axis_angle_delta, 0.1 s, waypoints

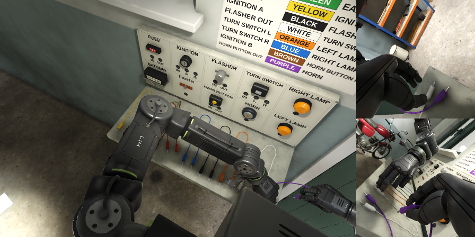R 431 -179 135, 18 47 -87, 9 87 49, 3, tips 12 30 104, 21 45 106, 5 46 105, -9 36 47, -18 35 43. L 393 -71 75, 18 -6 -98, 32 95 0, 21, tips 13 -22 104, 20 -57 105, 5 -56 105, -8 -34 55, -18 -33 50. Base. Camera 86 69 868, 47 27 -84, 49 -87 -1

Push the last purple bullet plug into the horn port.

right position: 0.0 -0.3 0.1; rotation: 0.14 0.06 -0.99 1.7; gripper: 0.0; thumb: 0.2 1.1 -0.3; index: -0.2 -0.6 -0.2; middle: 0.0 -0.4 -0.2; ring: 0.0 0.0 0.0; little: 0.0 0.0 0.0
left position: -0.1 0.4 -0.7; rotation: 0.22 0.88 0.43 8.9; gripper: 2.1; thumb: 0.0 0.1 0.0; middle: 0.0 0.0 -0.1; little: 0.0 0.0 -0.1
base: 0.0 0.0 0.0
